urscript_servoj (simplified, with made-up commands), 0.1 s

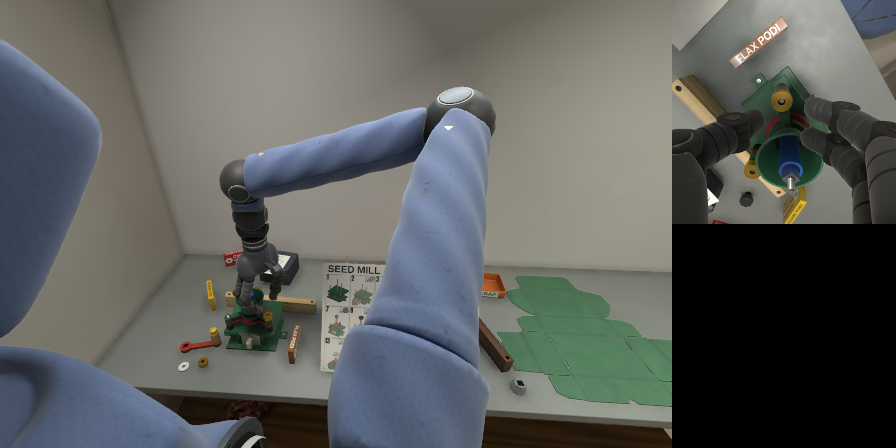R joints 112 14 -106 118 -71 14 48, 592 74 186, 0 1 -100, -82 57 0, 34, tips 0 -29 176, 15 27 178, -15 27 178. Torso joints 685. Base. Camera 10 -239 798, 84 16 -51, 19 -98 -1
servoj([1.9583, 0.2502, -1.8483, 2.0627, -1.2342, 0.2393, 0.8418])
rq_move(199)
set_thumb([0.000, -0.029, 0.176])
set_index([0.015, 0.027, 0.178])
set_middle([-0.015, 0.027, 0.178])
set_torso([0.685])
set_base([0.000, 0.000, 0.0000])

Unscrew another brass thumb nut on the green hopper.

servoj([1.9387, 0.2509, -1.8655, 2.0663, -1.2278, 0.2027, 0.8590])
rq_move(198)
set_index([0.015, 0.028, 0.178])
set_middle([-0.015, 0.028, 0.178])
set_base([0.000, 0.000, -0.0005])
